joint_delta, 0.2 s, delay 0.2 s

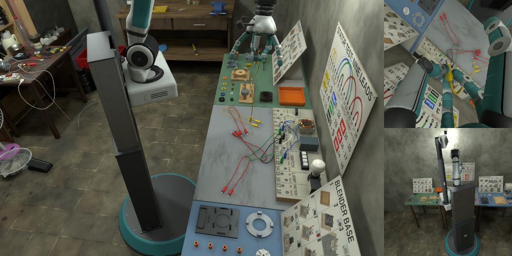R joints 21 8 104 -18 76 -64, 456 -227 503, -20 -24 -95, 63 71 -31, 8, tips 0 -10 143, 89 -29 145, 9 9 144, -9 10 144, -89 -29 145. Torso joints 840. Base. Camera -13 -1097 1017, 17 74 -66, 96 -28 -7

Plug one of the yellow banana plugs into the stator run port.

R501495491501515495492t500513491i500500500m483489487r518488486l500500500 B500500500
